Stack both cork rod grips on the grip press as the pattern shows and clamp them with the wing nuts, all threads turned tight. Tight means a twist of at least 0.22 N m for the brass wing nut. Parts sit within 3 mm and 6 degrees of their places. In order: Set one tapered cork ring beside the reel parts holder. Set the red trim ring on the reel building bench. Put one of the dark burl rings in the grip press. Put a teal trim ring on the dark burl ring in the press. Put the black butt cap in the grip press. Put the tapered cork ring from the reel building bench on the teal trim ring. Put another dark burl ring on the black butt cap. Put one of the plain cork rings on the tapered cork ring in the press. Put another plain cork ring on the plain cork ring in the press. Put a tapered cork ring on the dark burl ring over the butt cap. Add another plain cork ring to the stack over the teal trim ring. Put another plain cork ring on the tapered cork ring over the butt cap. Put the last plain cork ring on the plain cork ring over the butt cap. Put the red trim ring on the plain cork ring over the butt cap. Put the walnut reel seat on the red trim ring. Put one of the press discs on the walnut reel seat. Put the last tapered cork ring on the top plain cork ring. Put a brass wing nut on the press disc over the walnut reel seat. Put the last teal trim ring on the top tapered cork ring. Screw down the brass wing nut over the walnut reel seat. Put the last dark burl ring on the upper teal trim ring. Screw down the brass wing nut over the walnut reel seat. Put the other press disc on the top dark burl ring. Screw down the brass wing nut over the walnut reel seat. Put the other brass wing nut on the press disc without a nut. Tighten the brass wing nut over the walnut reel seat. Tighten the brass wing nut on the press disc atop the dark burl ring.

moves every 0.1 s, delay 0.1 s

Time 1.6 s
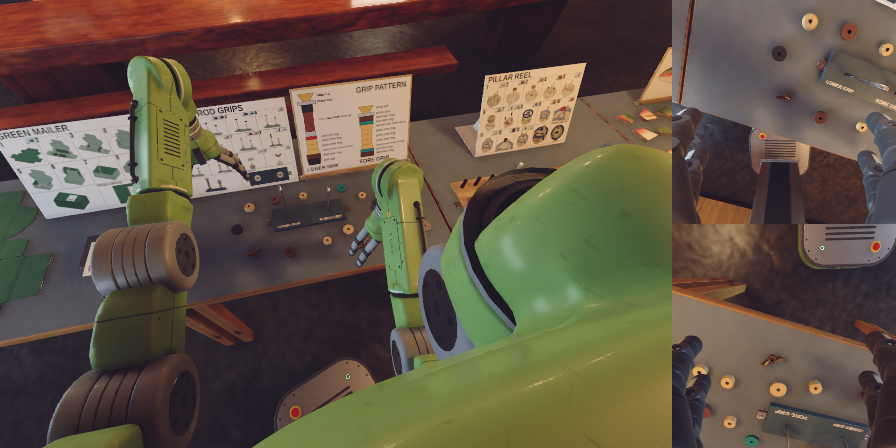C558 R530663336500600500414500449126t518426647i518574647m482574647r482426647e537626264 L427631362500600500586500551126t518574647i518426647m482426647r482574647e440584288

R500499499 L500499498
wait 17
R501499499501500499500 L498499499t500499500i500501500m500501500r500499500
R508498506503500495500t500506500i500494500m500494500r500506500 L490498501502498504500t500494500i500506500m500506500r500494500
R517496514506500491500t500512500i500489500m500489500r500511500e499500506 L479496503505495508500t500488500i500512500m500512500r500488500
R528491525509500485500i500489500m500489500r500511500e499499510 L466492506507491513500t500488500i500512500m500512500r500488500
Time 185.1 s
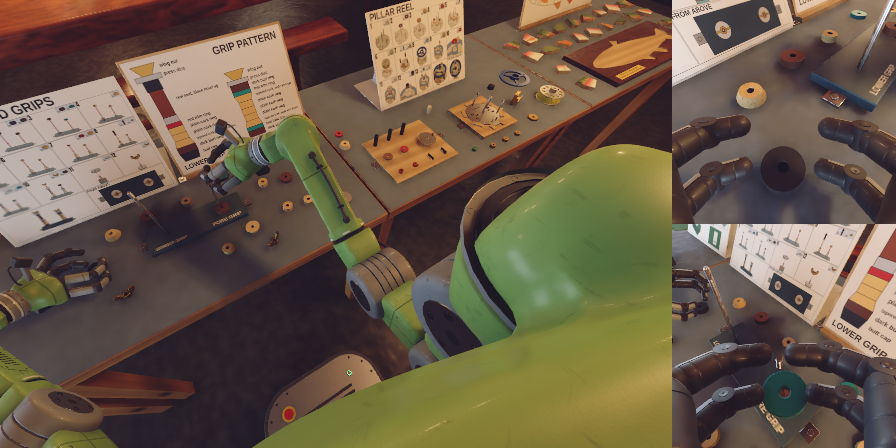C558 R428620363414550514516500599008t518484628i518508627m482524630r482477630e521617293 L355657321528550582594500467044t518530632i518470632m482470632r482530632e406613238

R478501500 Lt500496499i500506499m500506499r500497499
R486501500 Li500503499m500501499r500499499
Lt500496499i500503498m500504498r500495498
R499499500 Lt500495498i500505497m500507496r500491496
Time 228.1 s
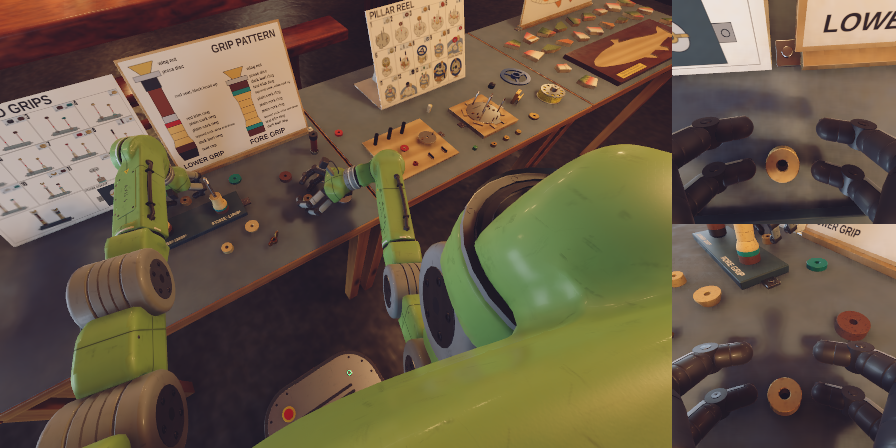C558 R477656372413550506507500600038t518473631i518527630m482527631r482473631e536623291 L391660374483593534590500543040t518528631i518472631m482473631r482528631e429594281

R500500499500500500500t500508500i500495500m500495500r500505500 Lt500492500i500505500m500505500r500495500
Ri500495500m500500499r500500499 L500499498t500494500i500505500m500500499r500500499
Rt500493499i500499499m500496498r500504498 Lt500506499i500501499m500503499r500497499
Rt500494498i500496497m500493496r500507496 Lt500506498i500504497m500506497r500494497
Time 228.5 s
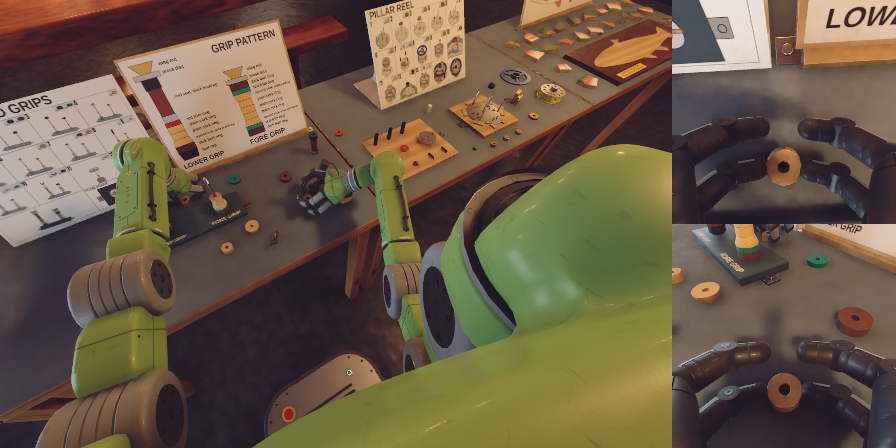C558 R477657372413550506507500600016t518484631i518517631m482520632r482480632e536623291 L391660374483593534590500543018t518516631i518482631m482480631r482520631e428594281

Rt500497497i500494496m500490495r500510495 Lt500503498i500507496m500510496r500490496
Rt500501498
Ri500497499m500491496r500509496 Lt500498499
hold
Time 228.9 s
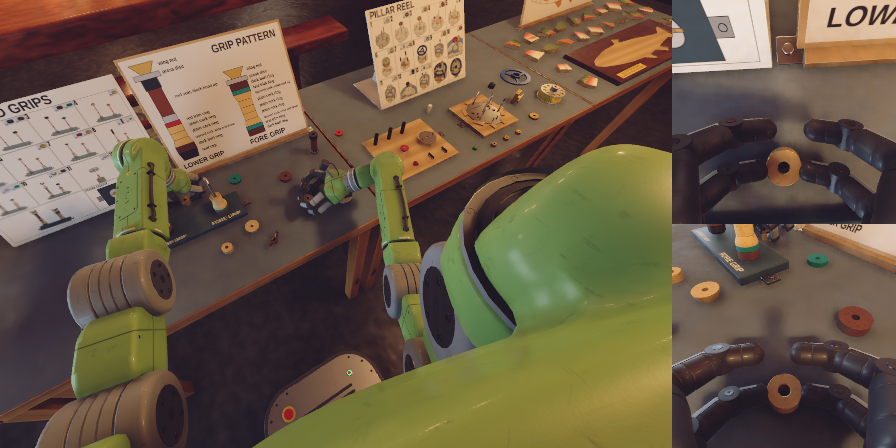C558 R477658372413550506507500600016t518480628i518511627m482519630r482481630e536623291 L391661374483593534590500543016t518520629i518488627m482481630r482519630e429594281

R500496499
R499493498
R495485498 L500496499
R490478497 L499492499
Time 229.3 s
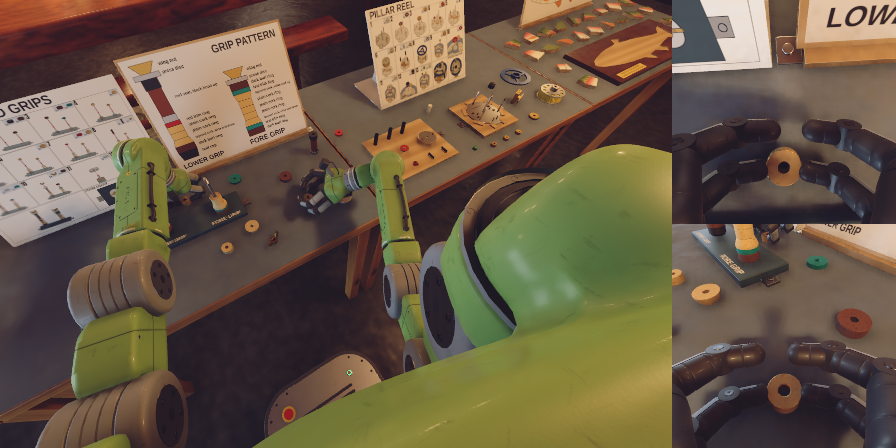C558 R477656372413550506507500600015t518480628i518511627m482519630r482481630e536623291 L391661374483593534590500543014t518520628i518490627m482481630r482519630e429594281

R481470495500501500500 L495484499500502500500
R473466494 L489477498500505500500
R466464493500502500500 L477471498500509500500
R461465492 L464471495500512500500
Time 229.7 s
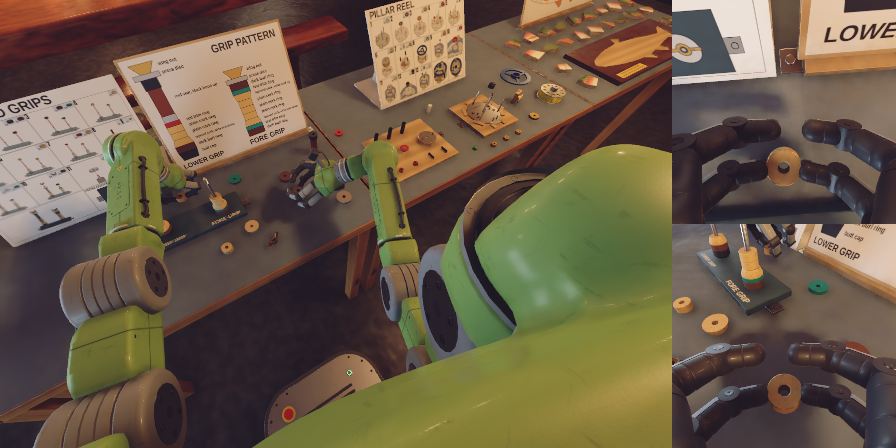C558 R470646371414550507508500600015t518480628i518511627m482519630r482481630e534620290 L389655374484593534591500541014t518520628i518490627m482481630r482519630e427592281

R458467491500502500500 L454475489500516499500
R457469492500502501500 L451483480500519499500
R456471491500502501500 L456491468500521500500
R456473491500502500500 L463498457500522500500
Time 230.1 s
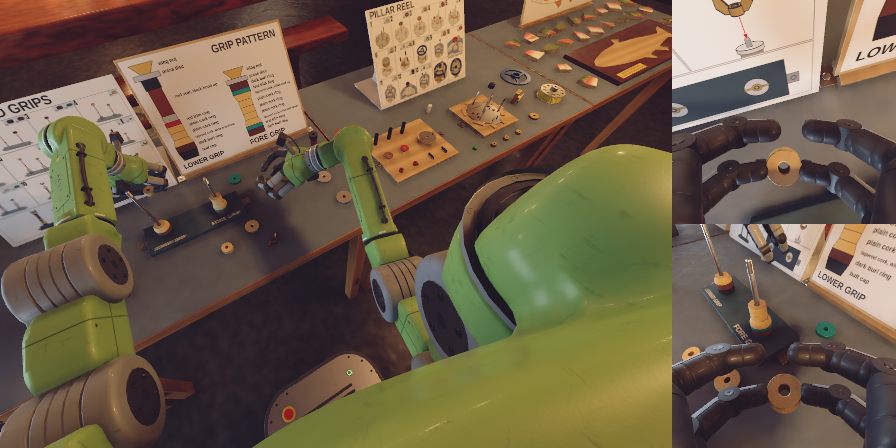C558 R453632368414550510511500599015t518480628i518511627m482519630r482481630e530617290 L373645371493593537598500520014t518520628i518490627m482481630r482519630e416584280

R461477491501502500500 L473505449500522500500
R468483493501502501500 L481509446500521500500
R478490495 L488516444499520500500
R486494497 L492520447499518500500
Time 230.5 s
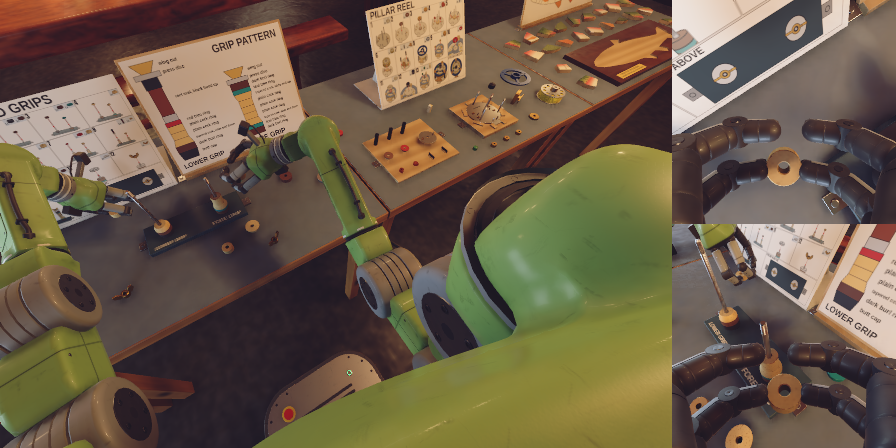C558 R437623365414550512514500599015t518480628i518511627m482519630r482481630e525614292 L361647352503593538599500490014t518520628i518490627m482481630r482519630e409589269

R494497498500501500500 L496524457499513499500
L499524469499509499500
L500521481499505500500
L501516491500503500500
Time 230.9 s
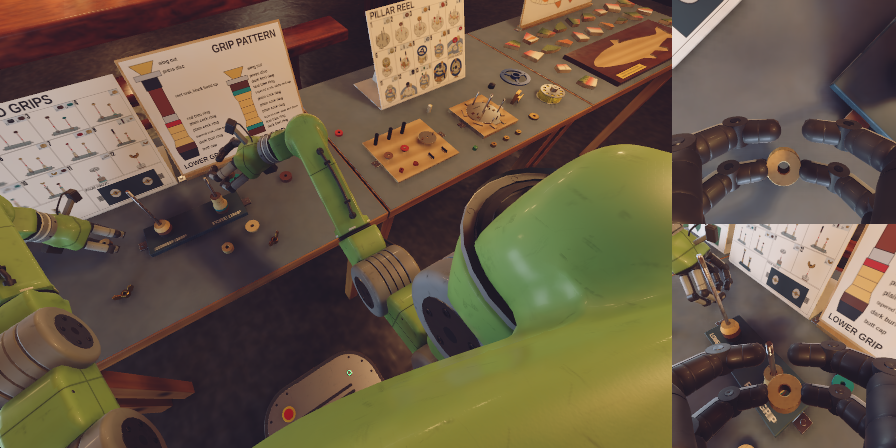C558 R433622365414550513515500599015t518480628i518511627m482519630r482481630e523614292 L358656335511593536595500470014t518520628i518490627m482481630r482519630e408596259

L501508497
hold
hold
hold
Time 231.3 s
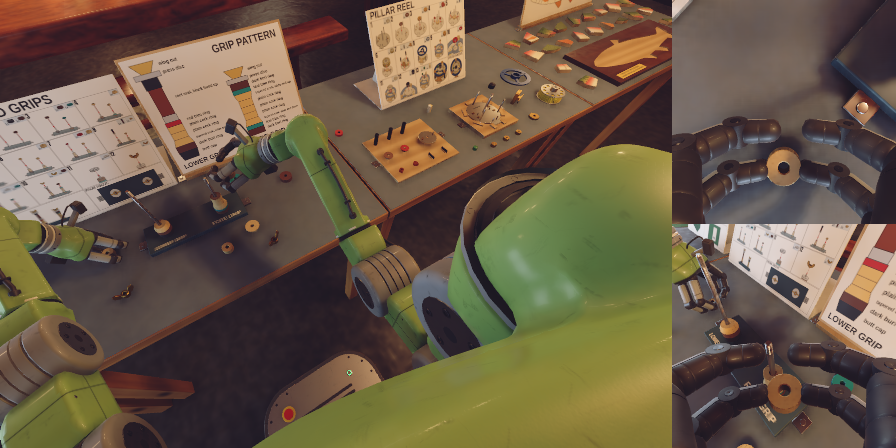C558 R433622365414550513515500599015t518480628i518511627m482519630r482481630e523614292 L358660332512593536595500468014t518520628i518490627m482481630r482519630e408599257

hold
R501499500
hold
R502500500
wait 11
R491497498 L501500500i500499500
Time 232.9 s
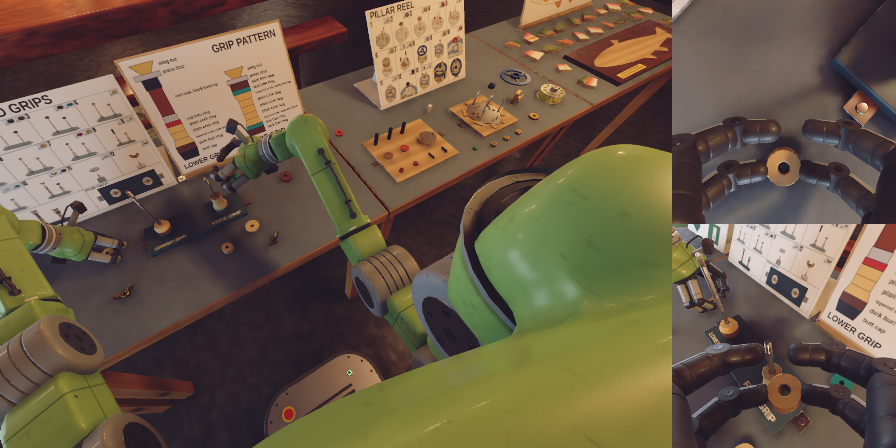C558 R433622365414550513515500599015t518480628i518511627m482519630r482481630e523614292 L358660332512593536595500468014t518520628i518490627m482481630r482519630e408599257

R481495496 L501501500t500503501i500494502m500503498r500497498
R473493494 L501500499t500508502i500485504m500494500r500506500
R471493494500501500500 L500497498t500511502i500481503m500489500r500511500
R475495494 L500496498503500499500t500509502i500484502m500488500r500512500
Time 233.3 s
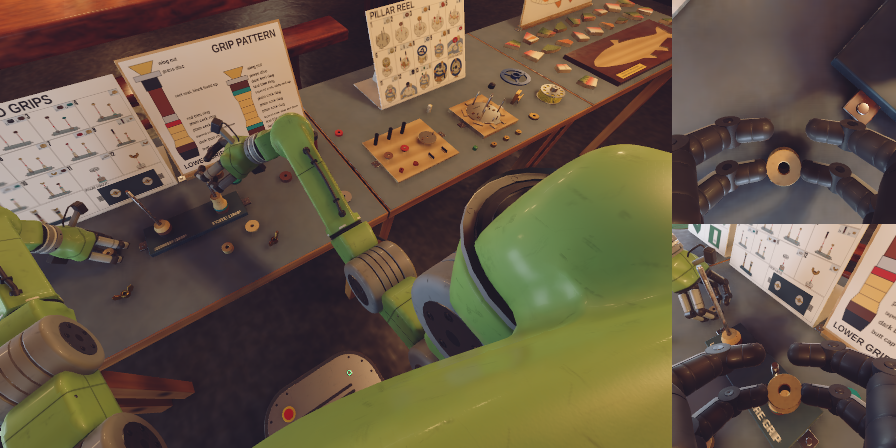C558 R425620363414550513515500599015t518480628i518511627m482519630r482481630e520613293 L358660332512593536595500468027t518524630i518482629m482479630r482522630e408599257

R484499496 L501496498507500498500r500508500
R493501497 L502496498513500496500m500496500
L501493497519500494500t500500499m500499500
L501493496525501491500
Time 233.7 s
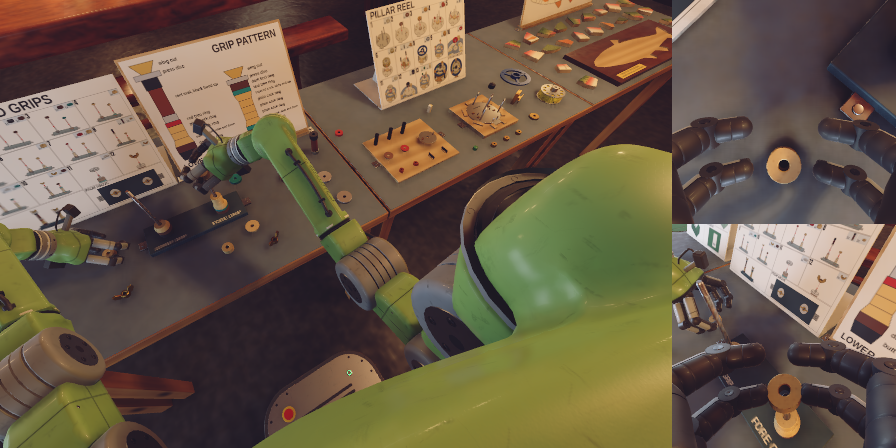C558 R419620362414550513515500599015t518480628i518511627m482519630r482481630e517612295 L359659332516587547595500468046t518532631i518469630m482469630r482531630e408601254

L500492496528501490500
L500493496527500490500
L499494497523500492500
L500496498517500494500
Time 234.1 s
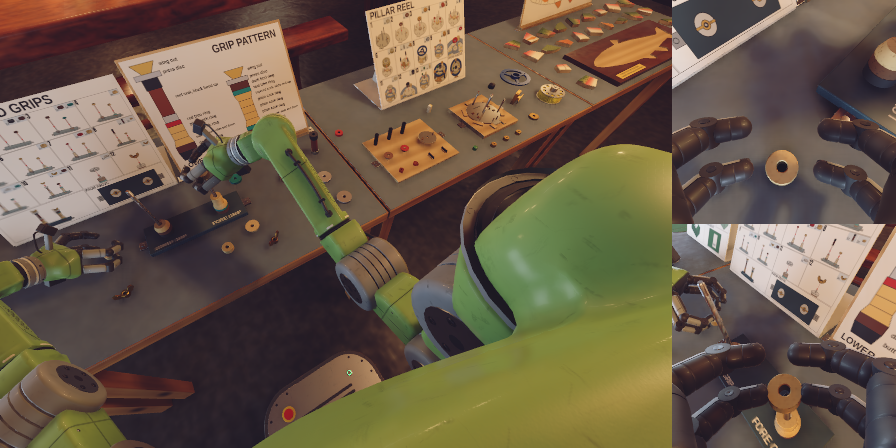C558 R419620362414550513515500599015t518480628i518511627m482519630r482481630e517612295 L358655332526562574595500468046t518531630i518469630m482469630r482531630e408608245

L501497498511500496500
hold
hold
L502499500501500500500
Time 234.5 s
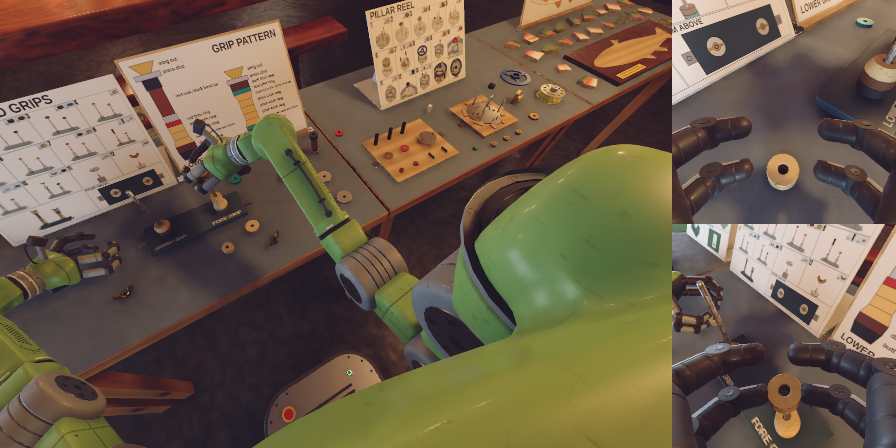C558 R419620362414550514515500599015t518480628i518511627m482519630r482481630e517612295 L358654331528550582595500468046t518531630i518469630m482469630r482531630e407610242

R501499500
hold
hold
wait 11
R501502500 L502504500t500495500i500503500m500503500r500497500
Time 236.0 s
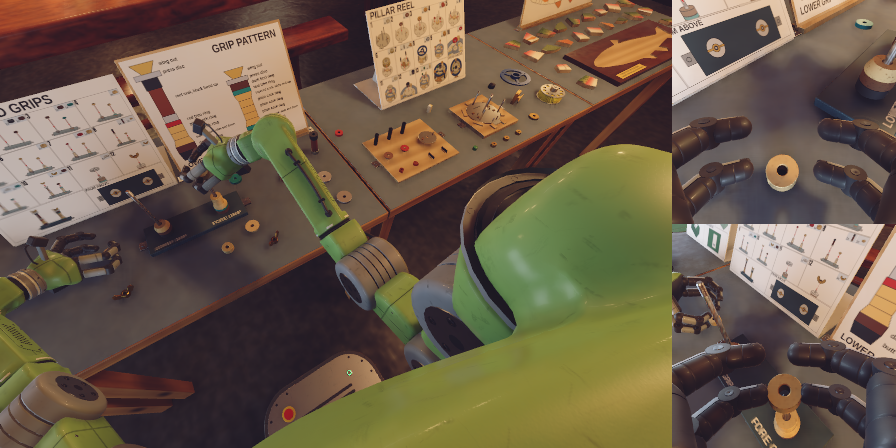C558 R419620362414550514516500599015t518480628i518511627m482519630r482481630e517612295 L358654331528550582595500468046t518531630i518469630m482469630r482531630e407611242

R500504500 L501509501t500490500i500509500m500509500r500491500
R500505500 L501509501t500487500i500512500m500512500r500488500
R501504500 Li500512500m500512500r500488500
R502505500 Lt500493500i500507500m500510500r500490500
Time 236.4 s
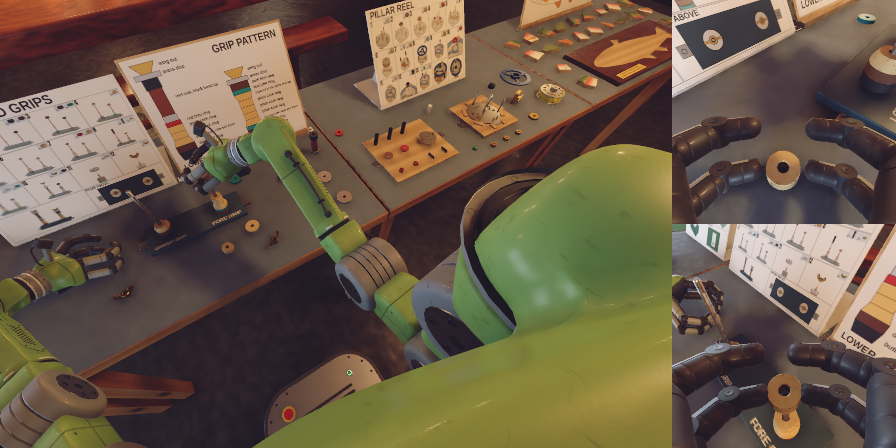C558 R418622363414550514516500599015t518480628i518511627m482519630r482481630e517612295 L358657332528550582595500467027t518520630i518478631m482477630r482523630e407611243

R502505499 Lt500496500i500505500m500502500r500498500
R501507499 Lt500507500i500501499m500502499r500498499
R501510500 Lt500506499i500503498m500505497r500495497
R501517500 Lt500504499i500506497m500509496r500491496
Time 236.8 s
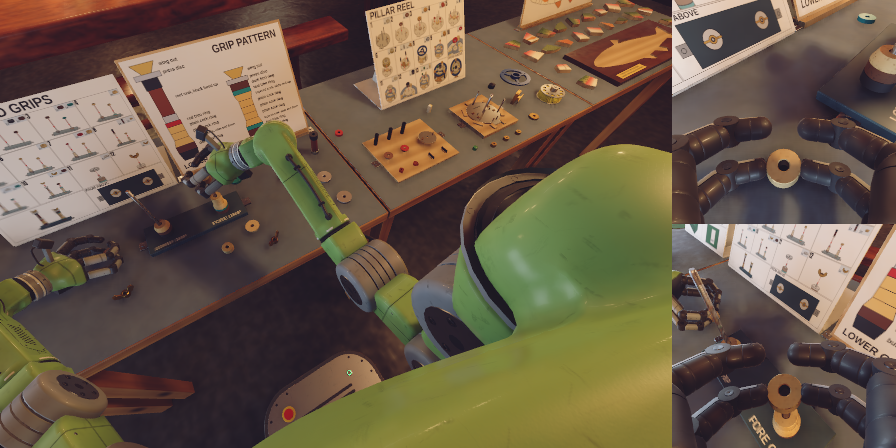C558 R418625363414550514515500599015t518480628i518511627m482519630r482481630e517613294 L358657332528550582595500468020t518519630i518483630m482480631r482520631e407611243

R501523500 Lt500498498i500506497m500509495r500491495
R501527499 Lt500498499m500509496r500491496
R501525499
R501520499 L501496499
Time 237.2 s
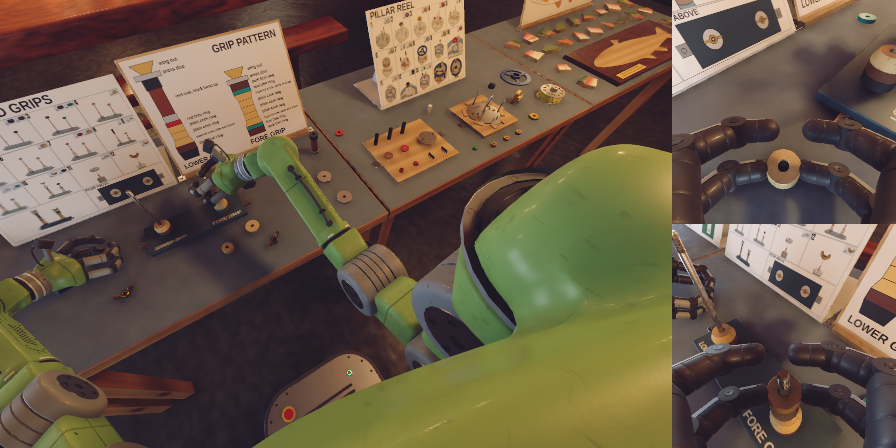C558 R418634363414550513515500599015t518480628i518511627m482519630r482481630e518616294 L358657332528550582595500468015t518520629i518489627m482481630r482519630e407611243

R501513500 L502492500
R501506500 L503483500
L505473501
L509462503
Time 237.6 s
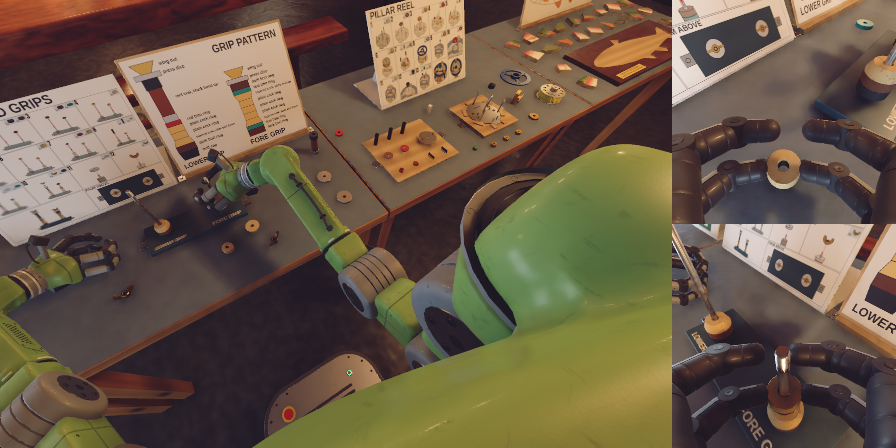C558 R418639363414550513515500599015t518480628i518511627m482519630r482481630e518618293 L359653332528550582595500468014t518520629i518489627m482481630r482519630e408611242

L514453506
L521449509
L525448510
L530450512
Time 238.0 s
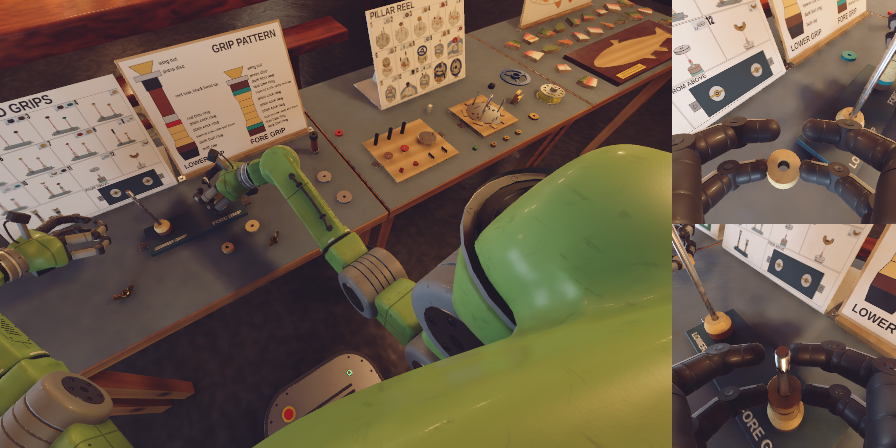C558 R418639363414550514515500599015t518480628i518511627m482519630r482481630e518618293 L365634335527550582595500468014t518520629i518489627m482481630r482519630e412607242

L533452514
L537456516
L539461517
L538471516
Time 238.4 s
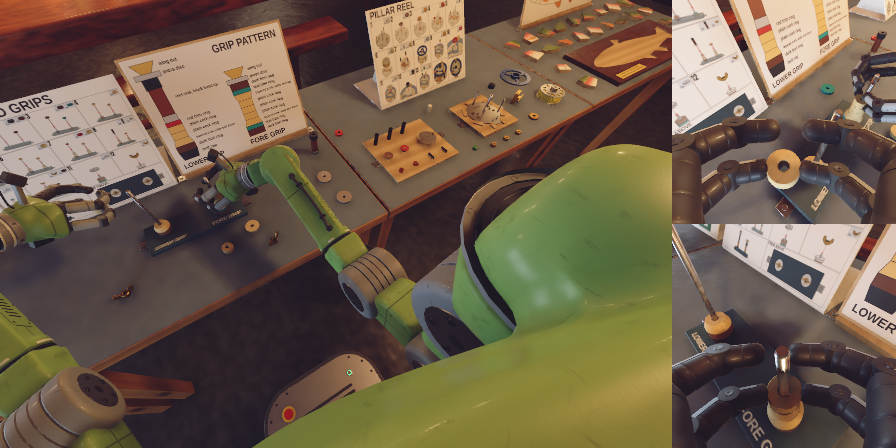C558 R418639363414550514515500599015t518480628i518511627m482519630r482481630e518618293 L378615341527550582595500468014t518520629i518489627m482481630r482519630e419603242

L534481514
L525491510
R501500499 L517496507
L508500503
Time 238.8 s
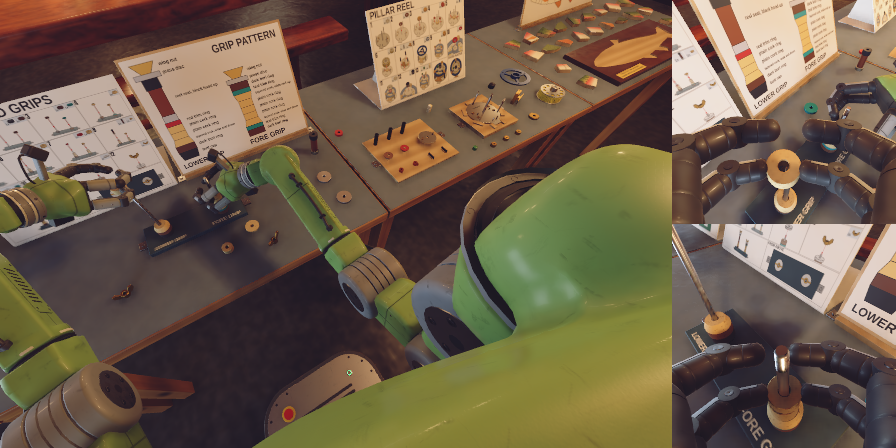C558 R418639363414550514516500599015t518480628i518511627m482519630r482481630e518618293 L390609346528550582595500468014t518520629i518489627m482481630r482519630e425601243

hold
L501499499
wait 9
Ri500501501m500492497r500508497 L500501499
R501500499t500496502i500507502m500499499r500502499 L500503498
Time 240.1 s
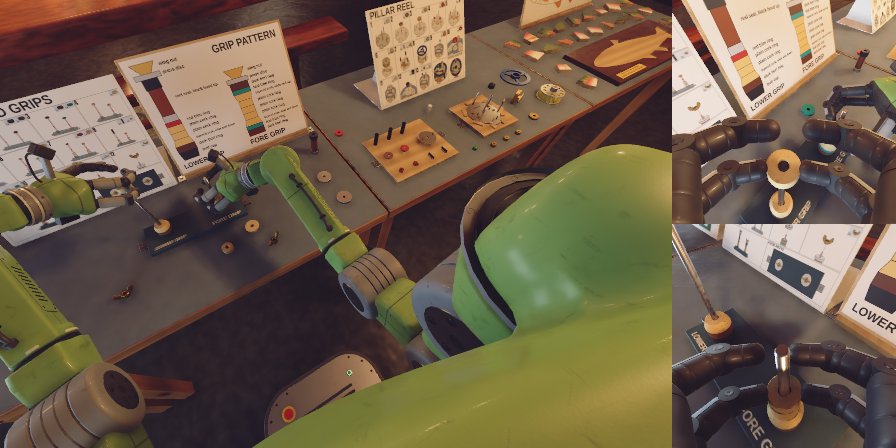C558 R418639363414550514516500599015t518480628i518511627m482519630r482481630e518618293 L392609347528550582595500467014t518520629i518489627m482481630r482519630e426602243

Rt500491503i500516503m500507500r500493500 L500505498
R503498499t500489504i500519503m500511501r500489501 L501505499
R508497499500501500500m500512501r500488501 L501505500
R514495500m500507500r500492500 L501506499
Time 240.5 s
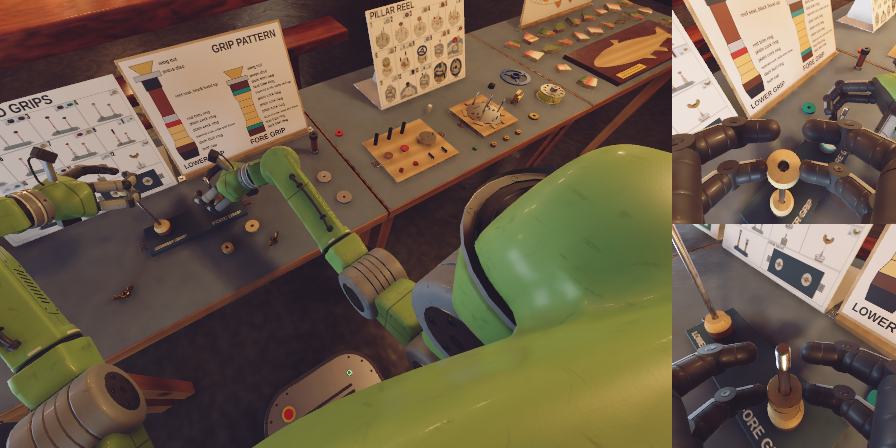C558 R418639363414550514515500599034t518472631i518523630m482524630r482476630e518618293 L391611347528550582595500467014t518520629i518489627m482481630r482519630e426602243

R524494501500503500500t500499500m500503500r500497500 L501509499
R534492504500504500500t500500499 L501513499
R544494512500506500500t500501498 L501522499
R548494521500508500500 L501532499
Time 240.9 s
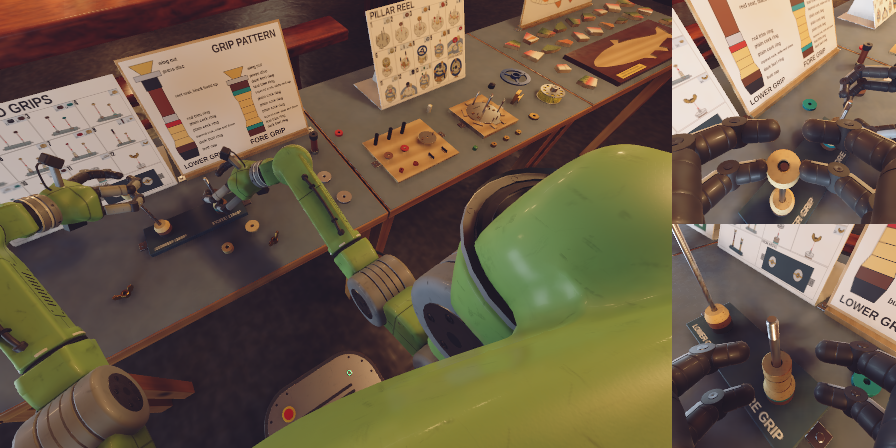C558 R427637364415550517519500598046t518468632i518530631m482531631r482469631e523619289 L391615347528550582595500467014t518520629i518489627m482481630r482519630e426604243

R549496530500510500500 L501542500
R547498535500511500500 L501545500
R544499539500512500500 L501544499
R542501541500513500500 L500538499
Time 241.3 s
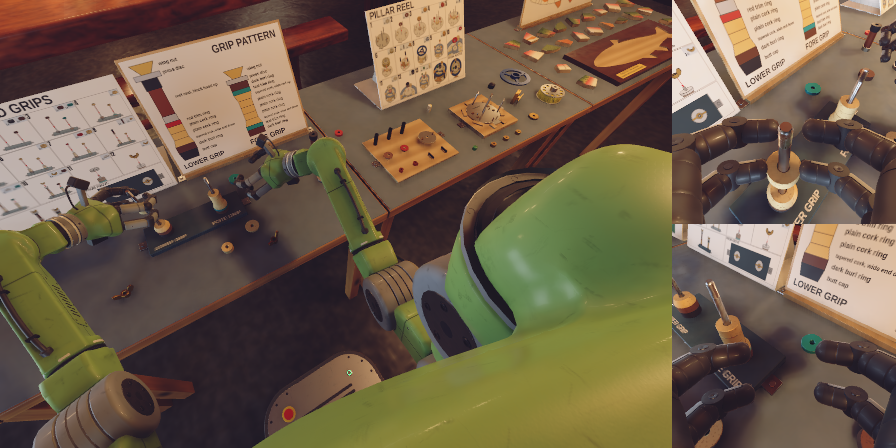C558 R447636375418550528532500595045t518469630i518531631m482531631r482469631e528619288 L391630347528550582594500467014t518520629i518489627m482481630r482519630e427610241

R541502541500514500500 L500528499
R542504541500515500500 L501518499
R542505540500515500500 L501509499
R542506540501516500500
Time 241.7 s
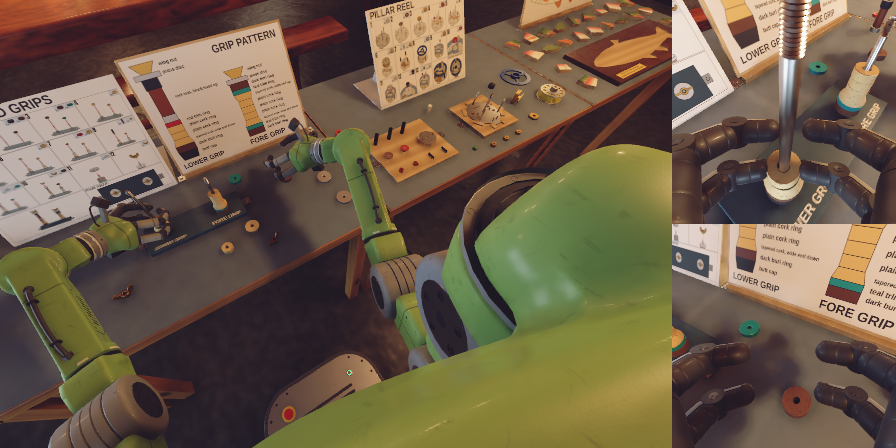C558 R464637392424549542549501587045t518469630i518531631m482531631r482469631e531619292 L391643347528550582595500467014t518520629i518489627m482481630r482519630e428614241

R542506539501516499500
R542509538500515499500
R542510538500514500500
R543512538500514500500
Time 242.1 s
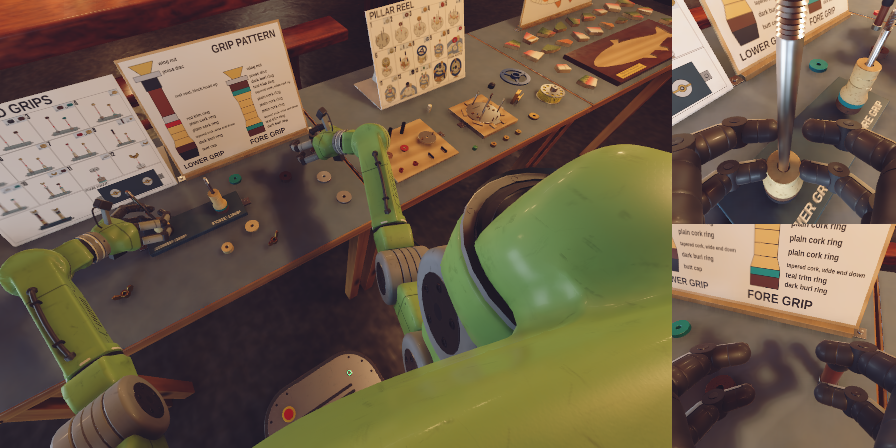C558 R481640409434550557566501575045t518469630i518531631m482531631r482469631e533618298 L391644347528550582595500468014t518520629i518489627m482481630r482519630e428614241

R542514538501514499500
R539515539501513499500
R531518543500512500500
R522519546500510500500
